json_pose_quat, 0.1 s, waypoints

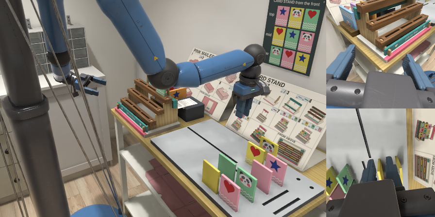R 535 -359 191, 0 7 -100, 99 -10 -1, 22. L 304 376 119, 65 -71 -25, -76 -62 -19, 94. Base. Camera -253 -914 666, 54 72 -44, 80 -61 -1
{"right": {"position": [0.535, -0.359, 0.191], "rotation": [0.024, -0.741, -0.670, -0.023], "gripper": 0.022}, "left": {"position": [0.304, 0.376, 0.119], "rotation": [0.191, 0.689, -0.390, 0.580], "gripper": 0.094}, "base": [0.000, 0.000, 0.000]}

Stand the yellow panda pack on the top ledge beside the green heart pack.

{"right": {"position": [0.567, -0.442, 0.155], "rotation": [0.018, -0.741, -0.671, -0.020]}, "base": [0.000, -0.001, 0.000]}
